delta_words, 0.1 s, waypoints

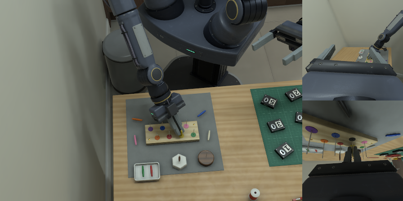R 36 1122 571, 41 74 -54, 80 0 60, 6. L 293 815 652, -83 7 -56, -49 40 77, 110. Camera 1159, -5 85 53, 100 5 0

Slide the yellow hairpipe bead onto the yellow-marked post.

R right 0 tipright 1 open 7 L right 1 away 1 tipaway 0
